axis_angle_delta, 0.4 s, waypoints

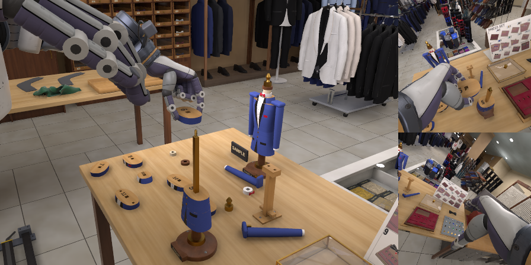R 449 -431 1367, 32 11 -94, 89 32 33, 96, tips 15 -12 123, 21 106 124, 4 106 125, -13 107 122, -28 104 102. L 533 77 1182, 22 -37 -91, -86 -51 0, 29, tips 15 -16 124, 15 -75 125, 6 -45 62, -10 -42 56, -22 -42 51. Camera 551 -670 1458, 1 92 -40, 100 -1 0

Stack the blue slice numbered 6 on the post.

right position: 0.0 0.0 0.0; rotation: 0.91 -0.27 0.32 0.1; thumb: 0.0 0.0 0.0
left position: 1.7 -6.2 1.1; rotation: 0.00 0.00 1.00 0.5; gripper: 1.4; thumb: 0.1 -2.2 -0.4; index: 0.3 2.1 -0.5; middle: 0.0 0.1 0.1; ring: 0.0 0.1 0.1; little: 0.0 0.0 0.0
